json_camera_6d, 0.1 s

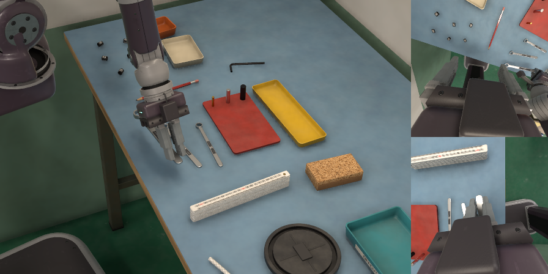R -66 32 1470, 26 93 26, -85 34 -39, 17. L -171 -307 1596, -1 75 66, 55 56 -62, 94. Camera 1069, 1 -75 -66
{"right": {"position": [-0.066, 0.032, 1.470], "rotation": [0.453, 0.117, -0.884, -0.854, 0.342, -0.392], "gripper": 0.017}, "left": {"position": [-0.171, -0.307, 1.596], "rotation": [0.834, -0.362, 0.417, 0.552, 0.558, -0.620], "gripper": 0.094}}

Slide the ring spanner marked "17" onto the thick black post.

{"right": {"position": [-0.063, 0.031, 1.471], "rotation": [0.453, 0.119, -0.884, -0.854, 0.343, -0.391], "gripper": 0.000}, "left": {"position": [-0.171, -0.307, 1.596], "rotation": [0.834, -0.363, 0.417, 0.552, 0.557, -0.620], "gripper": 0.094}}
